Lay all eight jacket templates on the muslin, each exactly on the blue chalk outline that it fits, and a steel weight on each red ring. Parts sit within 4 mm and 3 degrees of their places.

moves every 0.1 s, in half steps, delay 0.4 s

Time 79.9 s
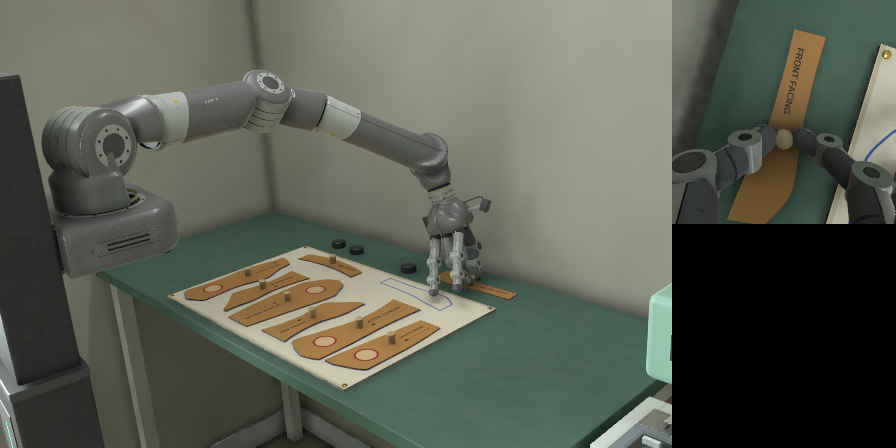C518 R566657632527593476443496418013t500481676i530616664m500517678r470615665e461550623

R492434497500480500500t500505498i500492505r500495503
R488444493500466500500i500493504m500492497r500499501
R483464493499456502500i500496502r500498501
R480484493499452502500r500500499
R482496491500452500500i500499500r500502499
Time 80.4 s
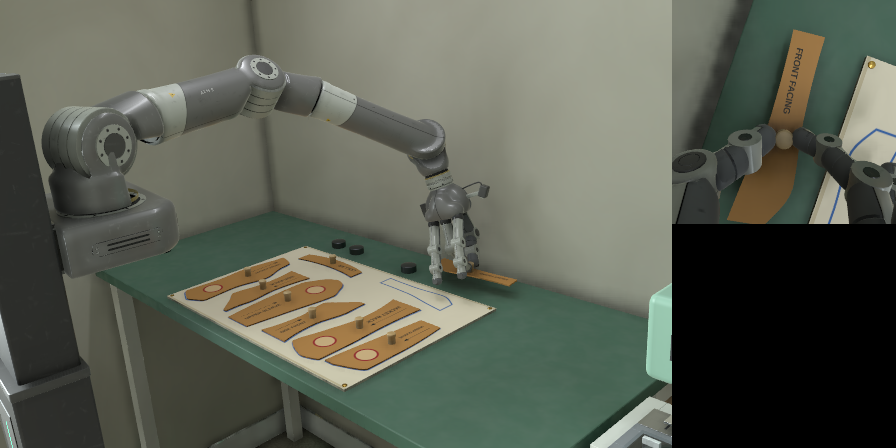C518 R565647632529593478448496415013t500481676i530604672m500517678r470605672e459543624

R482500491500454500500i500499500r500499500
R483500493500454500500i500498500
R483500493500452500500r500499500
R483500493502452501500r500498501
R484498491502452501500r500496502
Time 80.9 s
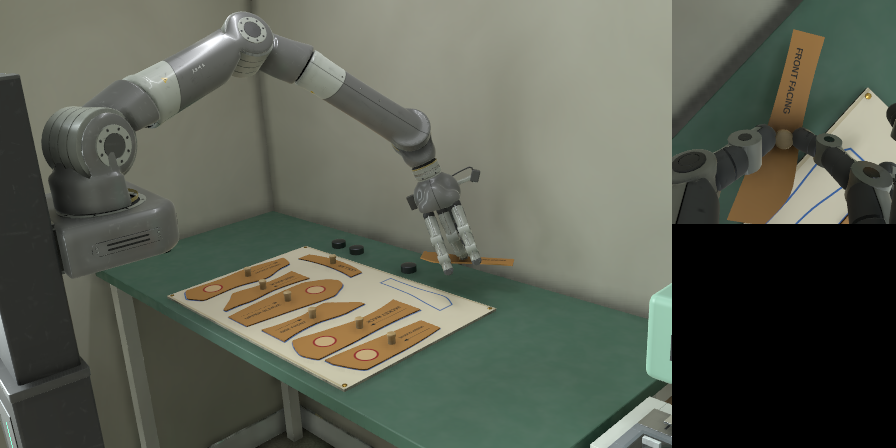C518 R560640631535593492489496401013t500481676i530598675m500517678r470606672e456522621

R484498491500452500500
R485500494499454502500
R485500494500454503500
R485500494502452501500
R484500491502452501500
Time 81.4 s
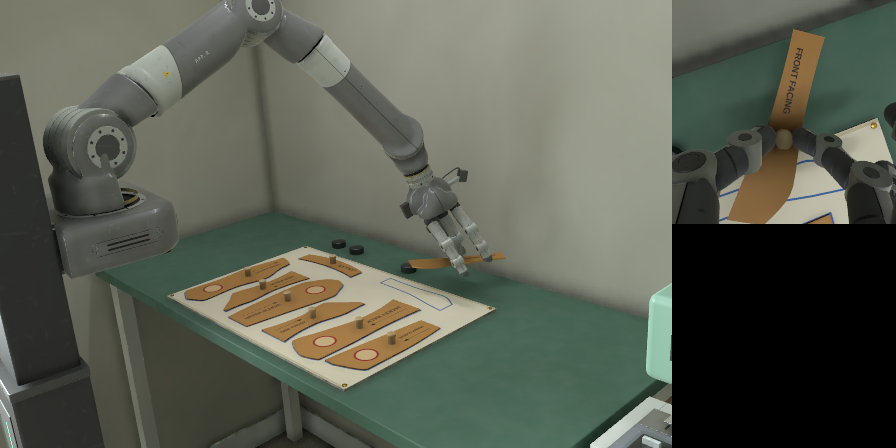C518 R556640629535593508535495406013t500481676i530597675m500517678r470600674e462507606

R484498491502452501500e539496410
R485498494502452501500e537502413
R488500493502452501500e530508425
R486502492500452503500
R485502494500452503500
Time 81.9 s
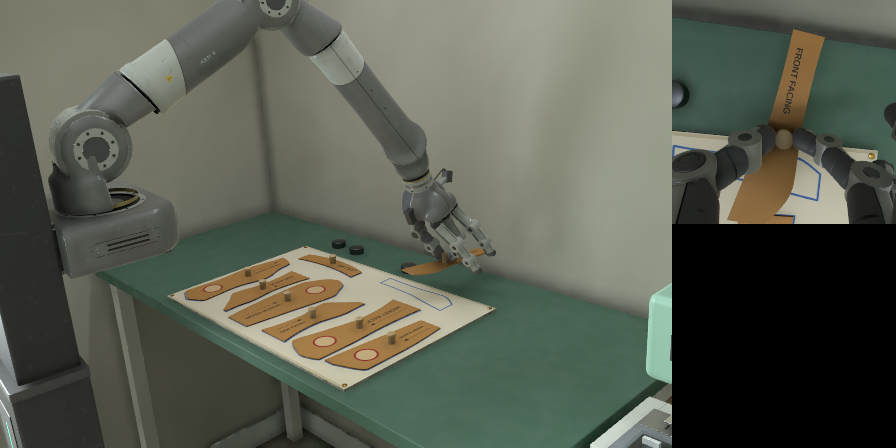C518 R551640628528593523573495432013t500481676i530597675m500517678r470599675e472502586

R488500493502452501500
R486500492502452501500
R486500495502454501500
R485500497500454500500
R485502497499452502500
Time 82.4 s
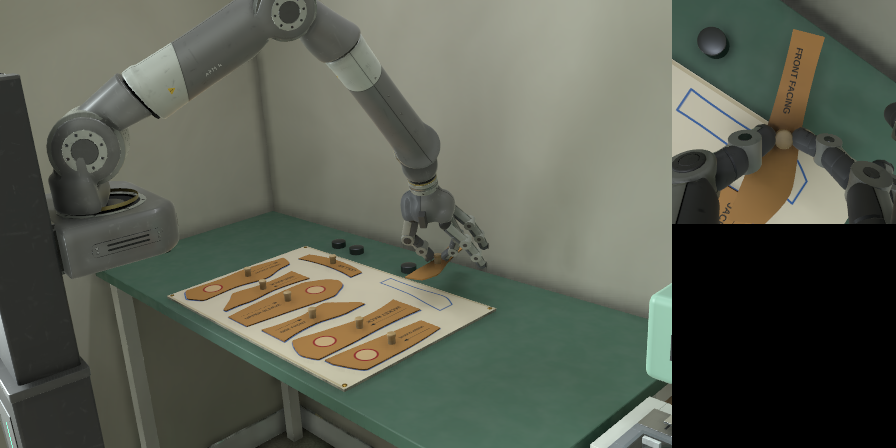C518 R547640626514593533596495473013t500481676i530597675m500517678r470599675e480504567

R486500495500452500500
R486500495502452501500
R486500495502452501500
R487502498499452502500
R487502498499452502500
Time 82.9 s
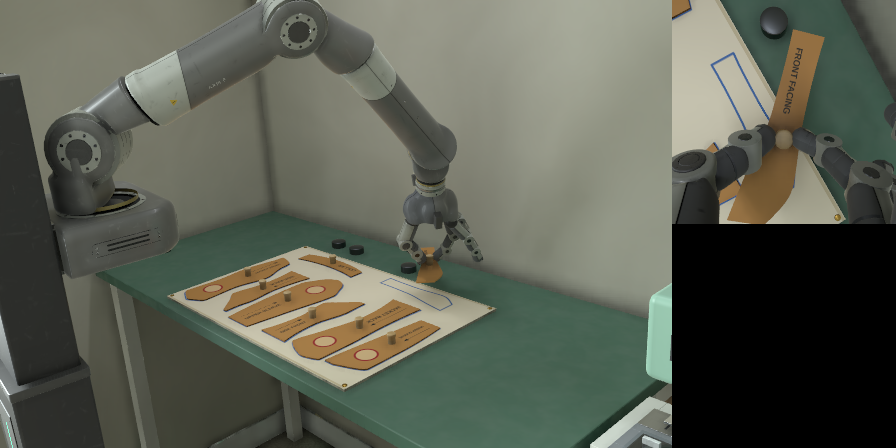C518 R542640625498593536598495519013t500481676i530597675m500517678r470599675e484509557

R486510499500454500500
R487520498500460500500
R490532497500468500500
R494538501500480500500
R497530500500490500500
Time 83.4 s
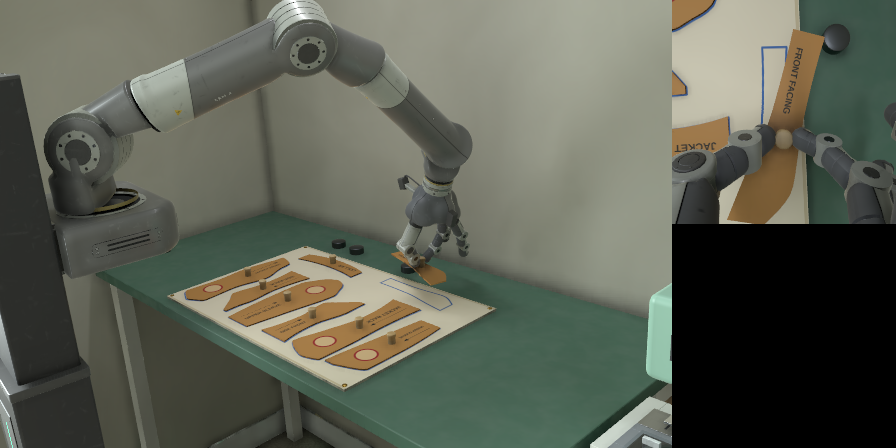C518 R538641624481593531579496561013t500481676i530597675m500517678r470599675e488516555

R498514499
hold
hold
hold
R502512501
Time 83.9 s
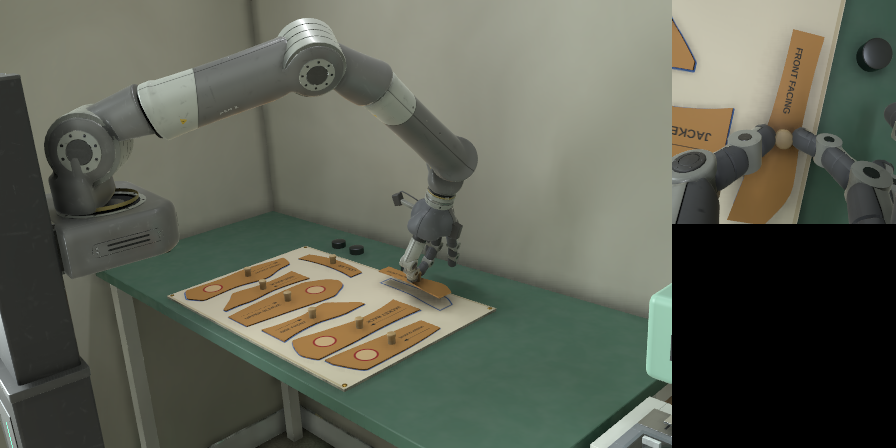C518 R536649624475593526564496577013t500481676i530597675m500517678r470599675e490525557

R502524501
R500526500500502500500
R503518500
R500512500
R500508500t500504499m500494498r500499500
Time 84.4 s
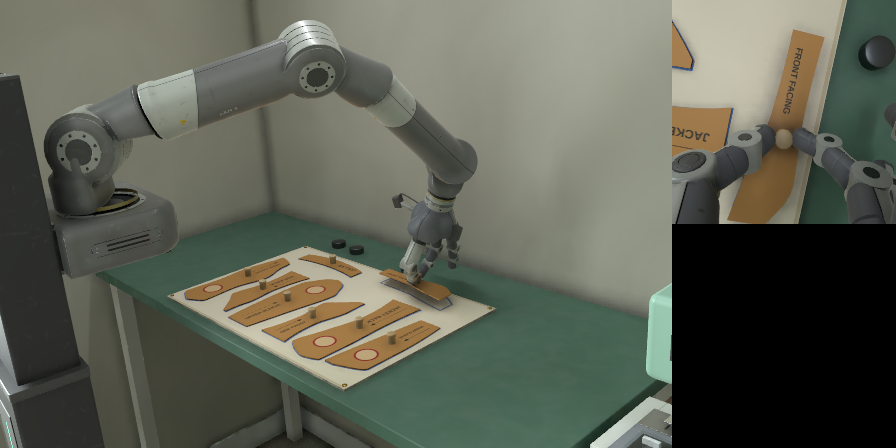C518 R536651624475593526564496577013t500481676i530597675m500517678r470599675e490526558

R500504500t500501499m500498499
R500502500t500499500m500501500r500501500
Rt500498500m500502500r500501500
Rt500497500m500503500
Rt500495500m500504500
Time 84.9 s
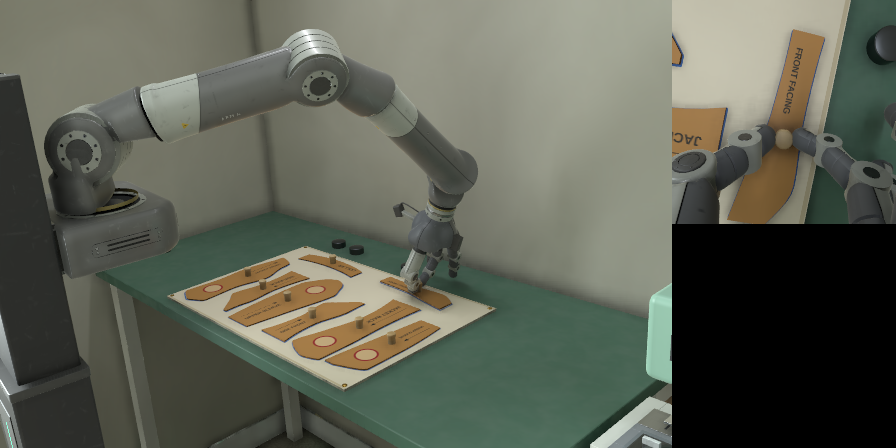C518 R536655624475593526565496576013t500480676i530597675m500517678r470598675e491529558

Rt500495500i500513493m500505500r500512493
Ri500516491r500516490
Ri500520487r500520487
R499496502t500496500i500516489m500504500r500514489
R496476505500502500500t500488500i500511492m500512500r500510492
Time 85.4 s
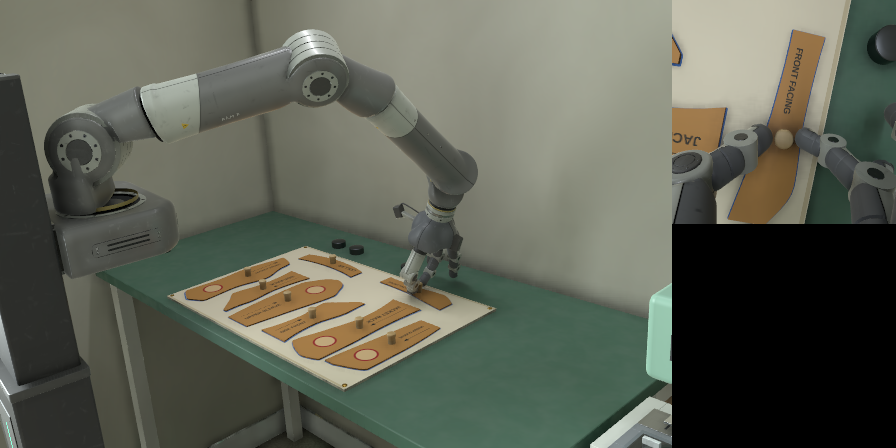C518 R536655624475593526564496576022t500476676i530597675m500521678r470599675e491530558

R493454512500506500500t500488500i500506495m500512500
R486444532502516504500
R478450551507526508500r500501499
R473472557510530510500i500501499e496484492
R472492559513532512500e502502487
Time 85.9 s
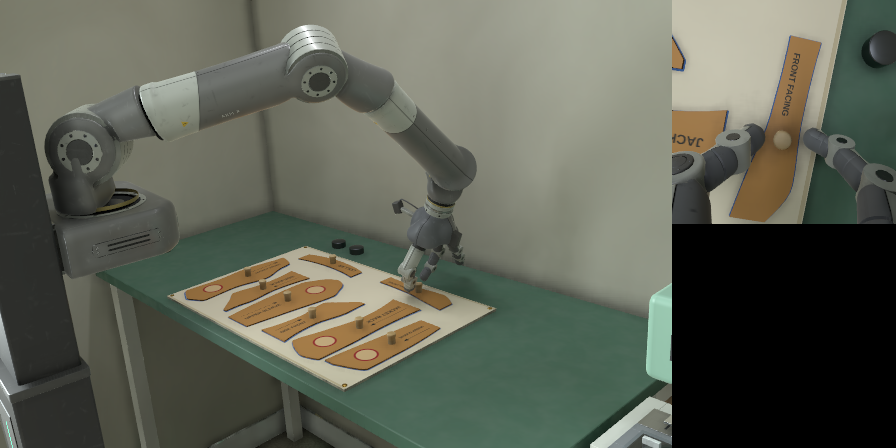C518 R536652625476593527565495575040t500468676i530622659m500531678r470623659e491528558

R473500557518530513500e506512482
R473500557519530511500e507514478
R473502557519532511500
R472502559518532509500
R469502562517532507500
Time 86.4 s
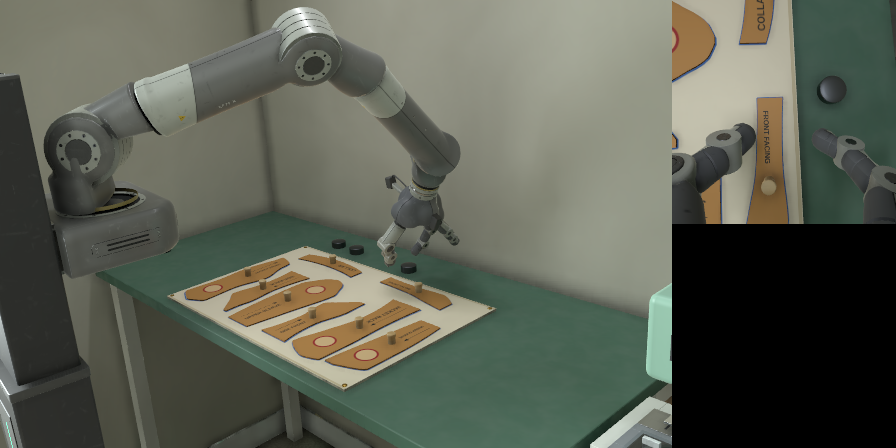C518 R529643639477588541583496555052t500461676i530624657m500537678r470625657e489521557

R467502565514534505500
R466502570507536500500
R464500573501536498500
R464500573494536501500
R466500570489534502500
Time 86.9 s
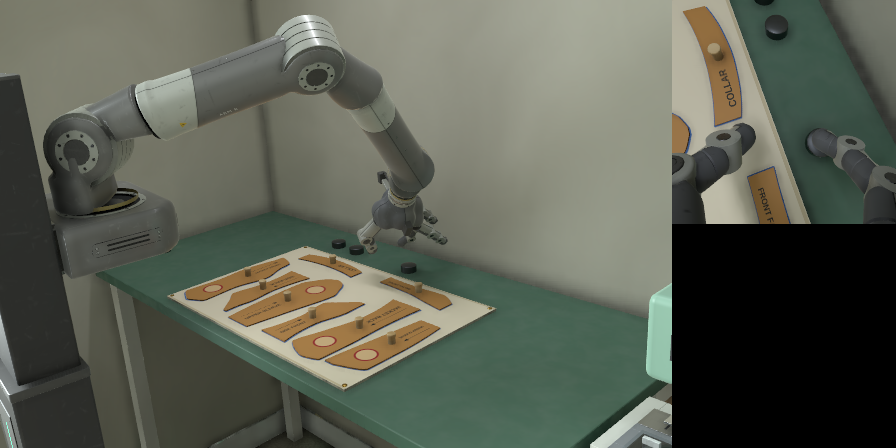C518 R521643657485578560596498527052t500461676i530624657m500537678r470625657e490524553

R469498562486530499500
R473498557486528499500
R475498554487526501500
R478498551487526501500e427472610
R479498552487526501500
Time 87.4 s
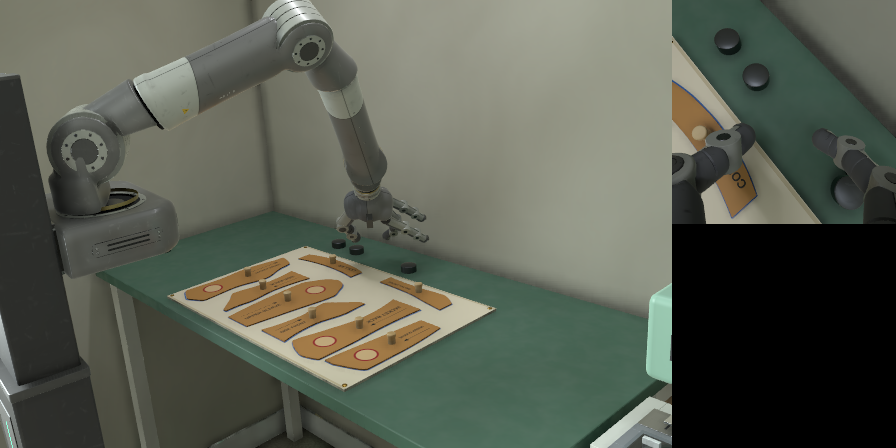C518 R512643676504581559600499494052t500461676i530624657m500537678r470625657e485516570

R476506557489528502500
R472512562493528502500
R477520548496524502500
R486524529498516499500
R492518514500508497500
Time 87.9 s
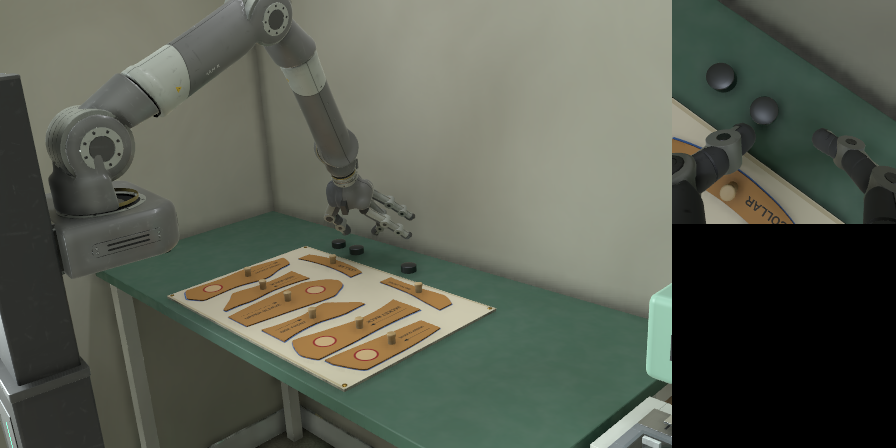C518 R506644690516587547595499469052t500461676i530624657m500537678r470625657e467507601

hold
hold
hold
R500500500
hold
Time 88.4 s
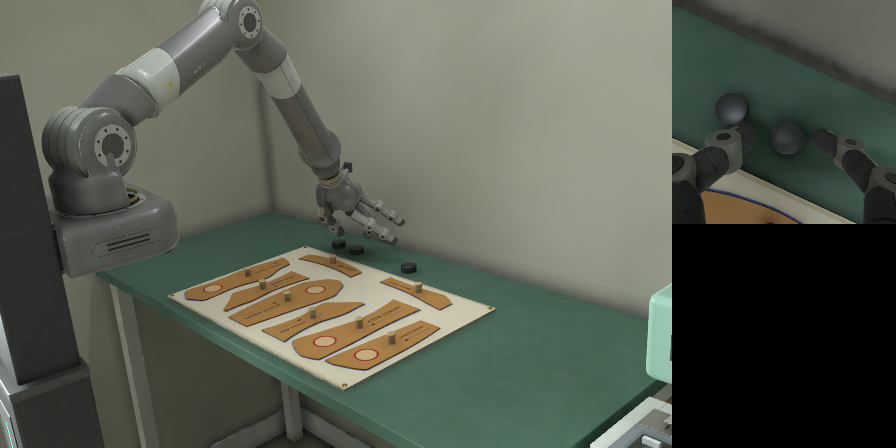C518 R502649700523588541589499454052t500461676i530624657m500537678r470625657e451511619

R504494495
R512480484500504500500
R521472471504506498500
R533478455512510494500
R544486440519512491500
R548496434521514488500
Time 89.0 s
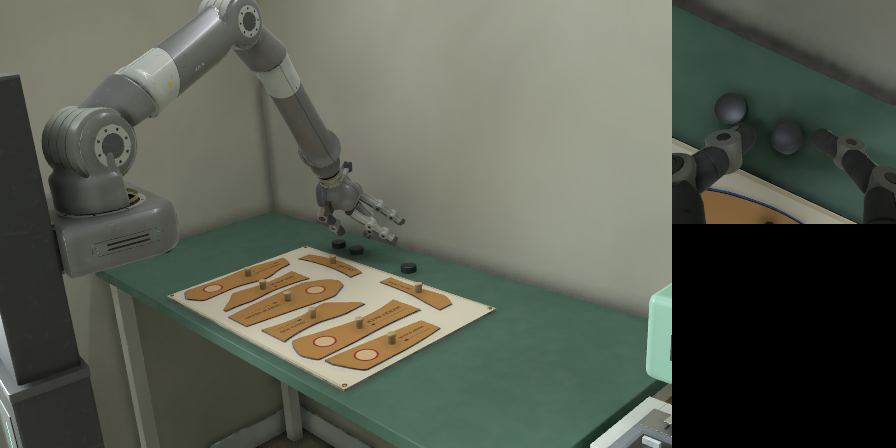C518 R503647699523588541589499454052t500461676i530624657m500537678r470625657e451510619

R550498432518514489500
R550498432508514496500
R554500433498516503500
R552504436487516511500
R550506442482514514500
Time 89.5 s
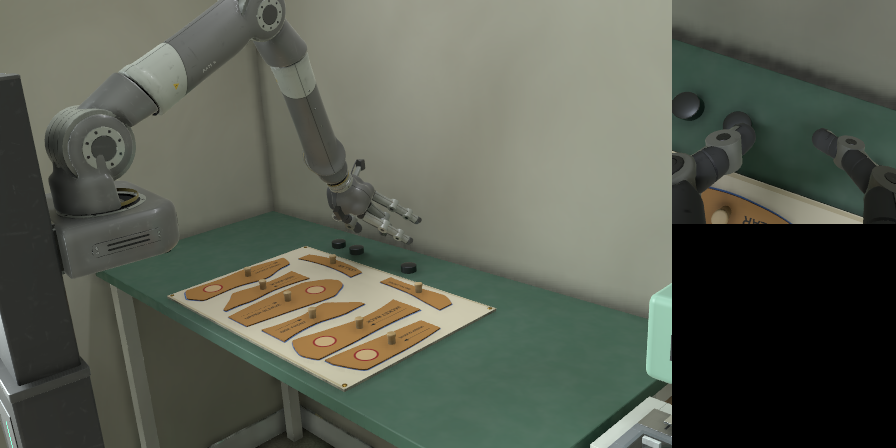C518 R514643684535580549583499444052t500461676i530624657m500537678r470625657e464505603

R548508448484512515500
R539516454486510512500
R526522467491508506500
R515520483497506500500
R506510492
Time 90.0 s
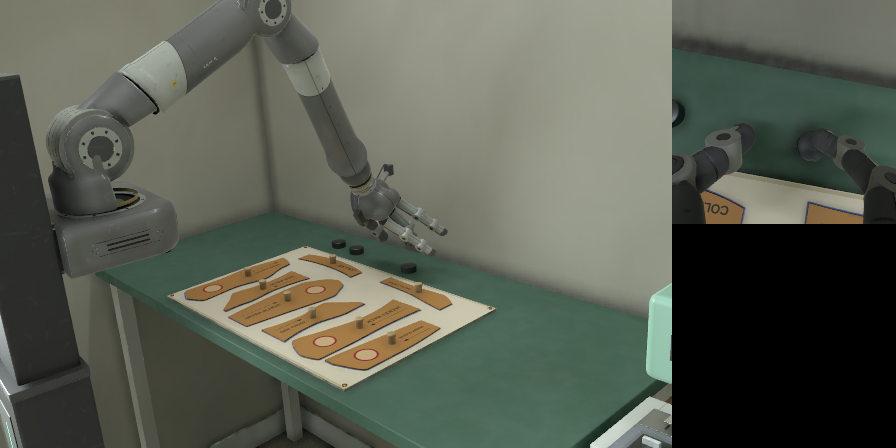C518 R528644666535585539574499433052t500461676i530624657m500537678r470625657e467504597

hold
hold
hold
R498524503499500502500t500501500m500499500
R496546505
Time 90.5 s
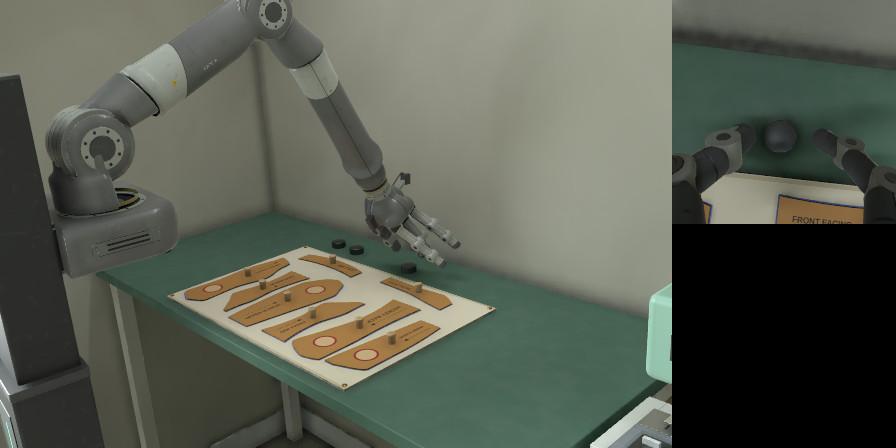C518 R533648660534588533570499429052t500461676i530624657m500537678r470625657e467506600

R496546505
R499530502t500504500m500496500
R498516499t500512500m500488500
R500508500t500502499i500500501m500496499r500499501
Rt500506499i500496504m500492498r500495504
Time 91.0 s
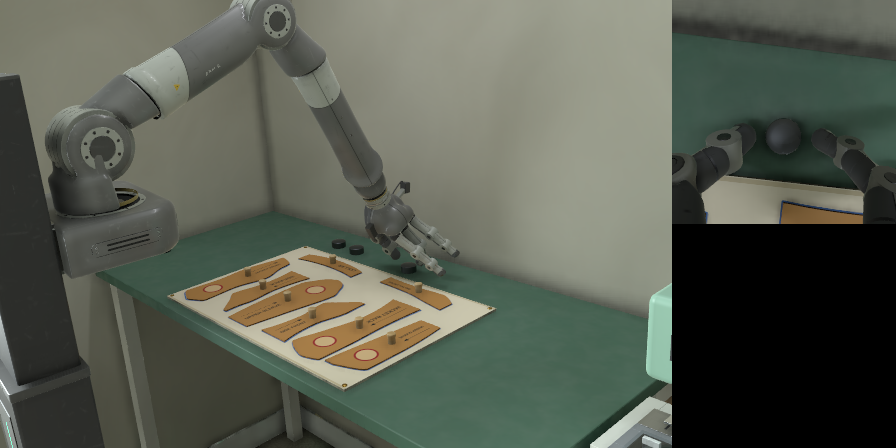C518 R533655661533589532570499429051t500462676i530624657m500536678r470625657e468510601

Rt500505500i500501500m500495500r500500499
Rt500504501i500501499m500501501r500502499
R500500500t500499500m500499500
R500502500t500502499i500499501m500494498r500498502
Rt500504498i500496504m500489496r500493506
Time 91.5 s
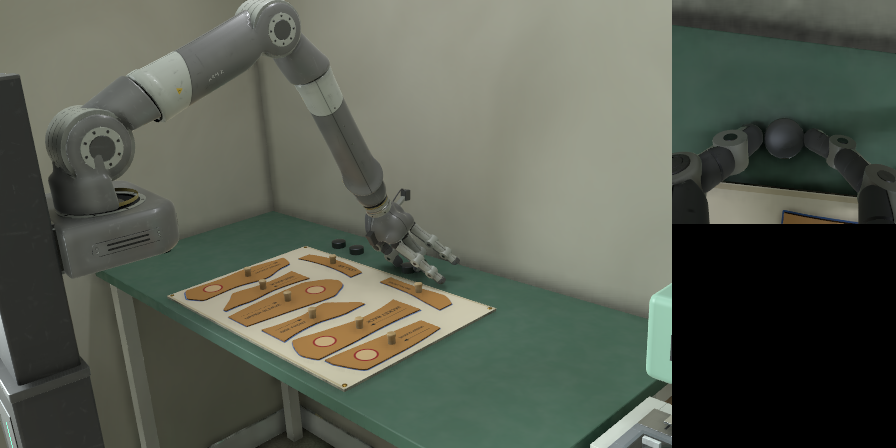C518 R533658661533589532570499429035t500469675i530623659m500528677r470622659e470514601

Rt500502499i500493506m500494498r500493506
Rt500503499m500495499r500492506
Rt500504499i500495504m500494499r500492506
Rt500505499i500495503m500493498r500492506
R498496499t500504500i500497502m500495499r500492505
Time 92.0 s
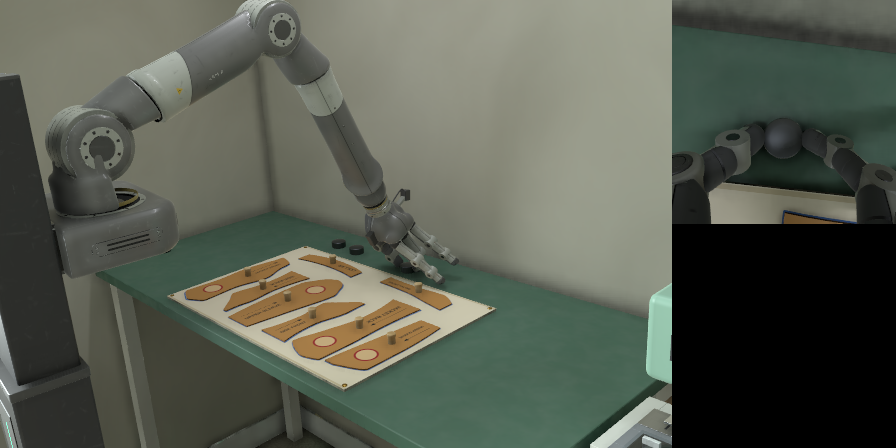C518 R533658661533589532570499429033t500470675i530620661m500526677r470620661e470514601

R498488499r500493504
R494472498500498500500t500504499i500496503r500495503
R483458493501496498500m500493498r500496503
R465452484502492497500t500505499m500492498r500496502
R445454474504488495500m500491498r500496502
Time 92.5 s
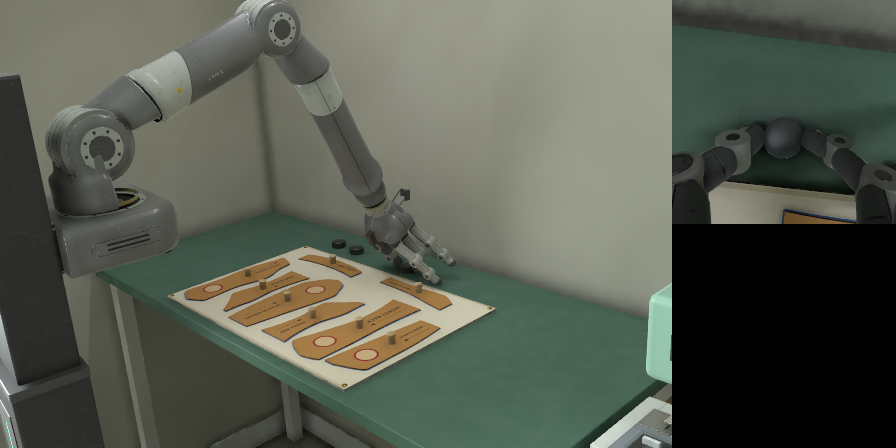C518 R532658660533589532570499429033t500470676i530612667m500526678r470608669e470514601

R426466466508484493500t500506498m500490497r500496502
R414484459510480493500t500507498i500498501m500490497r500495502e534476403
R408494460512478494500r500495503e532488409
R406496463507478498500i500498501r500496502e521492431
R406498463499478502500i500496502r500497501e505486456
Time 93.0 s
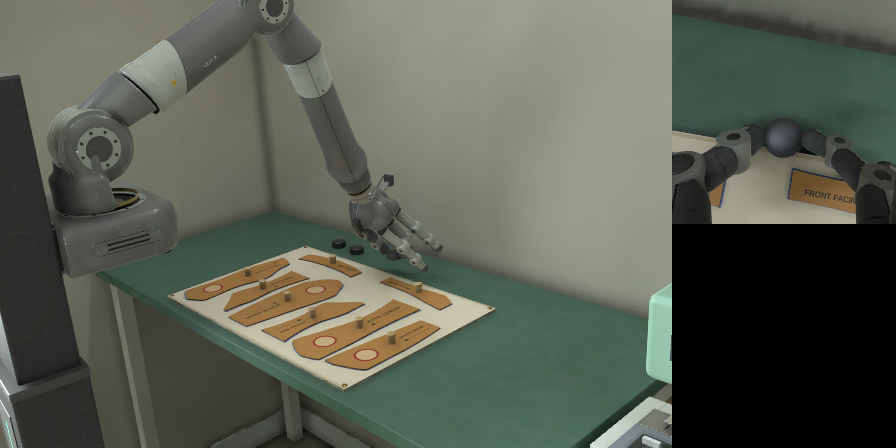C518 R523647656534587537576498435032t500470676i530608670m500526678r470602673e469502594

R408502463492480507500e490478483
R413506463488480509500i500496502
R420510466488482509500i500496502
R436514473491486506500
R457518481496490502500i500496502
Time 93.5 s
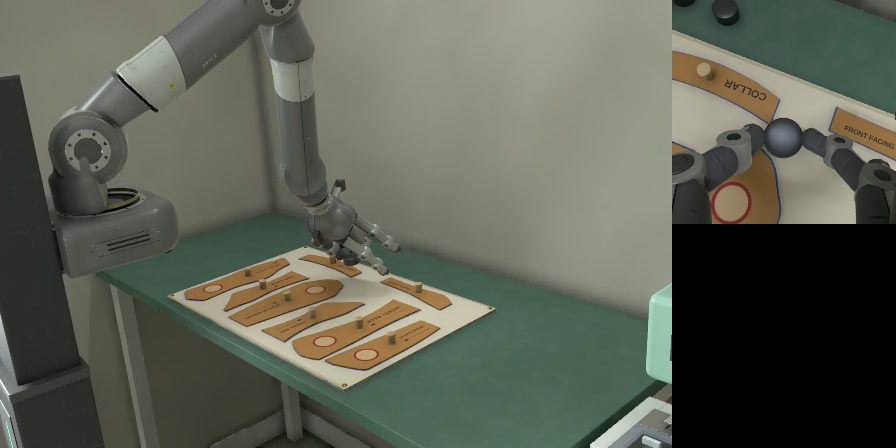C518 R496645645528584547587498451032t500471676i530604672m500526678r470595676e474497574

R475516489499494502500
R489506495
R498500499
hold
hold
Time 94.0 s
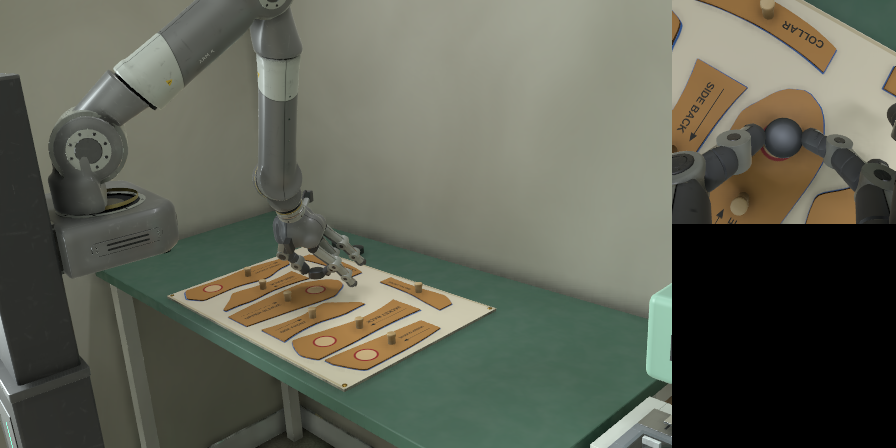C518 R479649638518588544593499463032t500471676i530599675m500526678r470595676e471494575

hold
R500512497
R498524496t500505499i500499500m500492498
R500526497r500501500
R500518500i500501499m500493498r500503499
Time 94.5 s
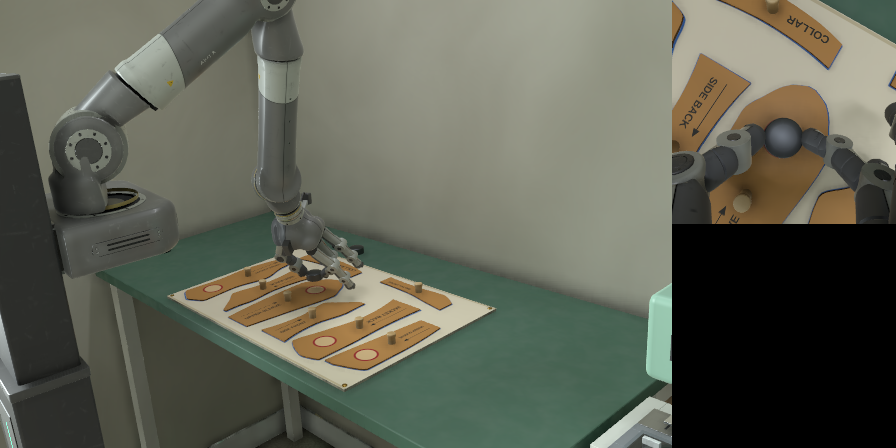C518 R478649638517588544593499464032t500471676i530598675m500526678r470595676e472495575

R498512499t500504499i500503498r500504498
R500508500t500503499m500495499
R500504500t500501500i500500501m500498500r500499500
R500502500t500499500i500498501m500501500r500498501
Rt500498500m500502500
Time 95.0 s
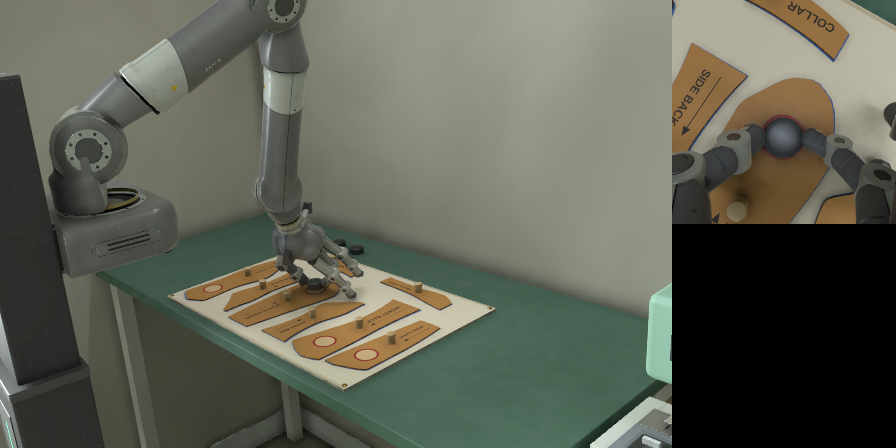C518 R478655637517588544593499464032t500470676i530597675m500526678r470597675e475500576

Rt500496500m500503500
Rt500495500m500504500r500498501
Rt500494500i500513493m500507500r500511495
R500502500i500520488r500513493
Ri500519488r500523484
R500500500500500500500i500514490r500516488
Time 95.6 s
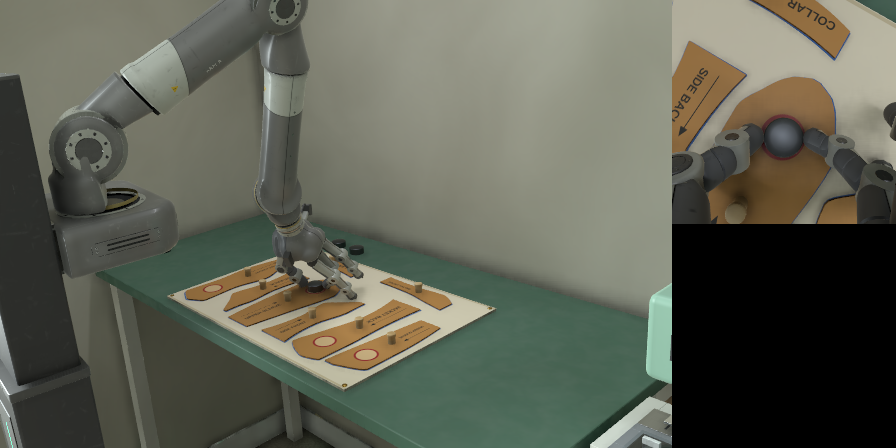C518 R478655637518588543593499464037t500468676i530596675m500529678r470598675e476501577

Ri500510493r500512491
R496486502t500498500i500506495m500501500
R492464507500498500500i500504497r500502498
R479448519500494500500t500499500
R458444536501490498500r500501499
